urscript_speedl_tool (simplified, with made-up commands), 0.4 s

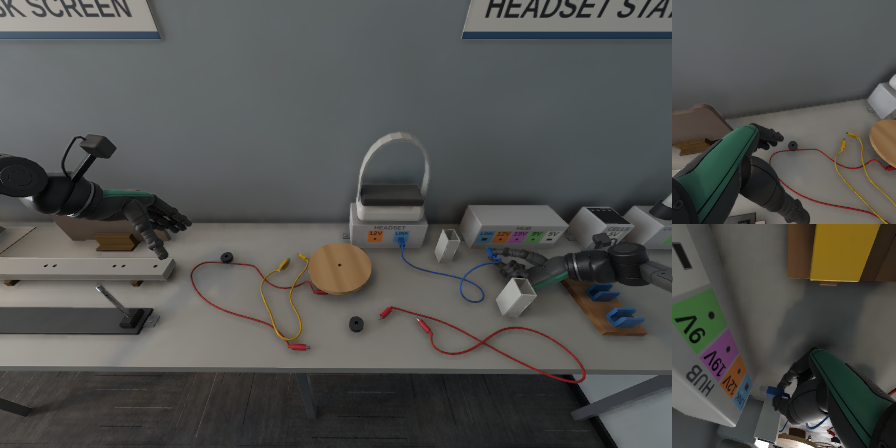R 407 482 426, -79 4 61, -2 99 -10, 1, tips 15 35 124, 16 57 125, 7 45 63, -10 43 56, -22 42 51. L -319 345 355, 49 87 -12, 18 -23 -96, 96, tips 15 12 123, 21 -106 124, 4 -106 125, -13 -107 122, -28 -104 102. Base. Head 0 35. Camera 522, 0 66 75, 100 0 0

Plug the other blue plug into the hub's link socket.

right: speedl(in_tool([0.027, -0.005, 0.015, 0.02, -0.05, -0.01]), a=5)
right: rq_move(253)
right: set_thumb([0.000, 0.000, 0.000])
right: set_index([0.000, 0.000, 0.000])
right: set_middle([0.000, 0.000, 0.000])
right: set_ring([0.000, 0.000, 0.000])
right: set_little([0.000, 0.000, 0.000])
left: speedl(in_tool([0.000, 0.000, 0.000, 0.00, 0.00, 0.00]), a=5)
left: rq_move(0)
left: set_thumb([0.000, 0.000, 0.000])
left: set_index([0.000, 0.000, 0.000])
left: set_middle([0.000, 0.000, 0.000])
left: set_ring([0.000, 0.000, 0.000])
left: set_little([0.000, 0.000, 0.000])
set_base([0.000, 0.000, 0.000])
set_head([0.00, 0.00])
